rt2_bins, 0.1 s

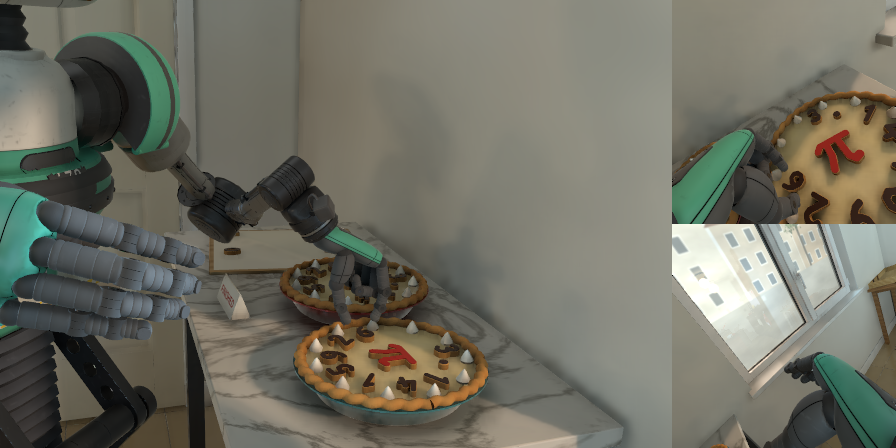R 420 -284 327, 35 85 -39, 93 -35 7, 96, tips 15 -12 123, 21 106 124, 4 106 125, -13 107 122, -28 104 102. L 415 242 78, 9 -11 -99, -75 -67 1, 17, tips 14 -24 124, 15 -69 125, 6 -43 68, -10 -41 59, -22 -41 54. Base. Camera 704 -654 473, -34 90 -27, 93 36 3

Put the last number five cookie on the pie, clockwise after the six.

0 128 128 128 128 128 128 0 128 128 128 128 128 128 128 128 128 128 128 128 128 128 128 127 128 128 128 128 128 208 128 128 128 128 128 128 128 128 128 128 128 128 129 129 131 128 128 128
